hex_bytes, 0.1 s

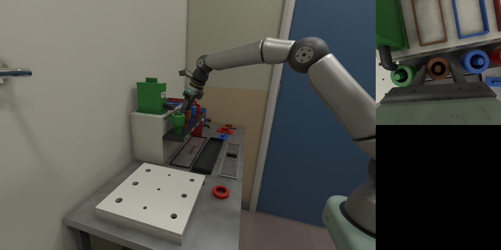R -4 198 835, -35 92 15, 40 0 92, 58. Base. Camera 437, 1 31 95, 100 -3 0

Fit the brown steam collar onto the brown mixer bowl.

8078017F58077FA80557D800800800
